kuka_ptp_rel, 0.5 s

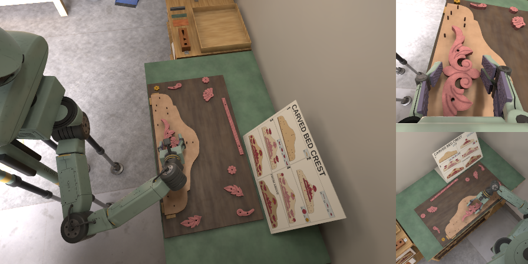R joints 80 78 -75 114 -48 85 -71, 597 -1 66, -13 78 -61, 96 25 12, 71. Torso joints 578. Base. Camera 692 -415 1004, 2 45 -90, 100 2 3

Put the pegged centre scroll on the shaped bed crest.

PTP_REL {A1 0.03, A2 -0.54, A3 -0.64, A4 -0.20, A5 -0.62, A6 0.16, A7 -0.70}
GRIP(61.7)
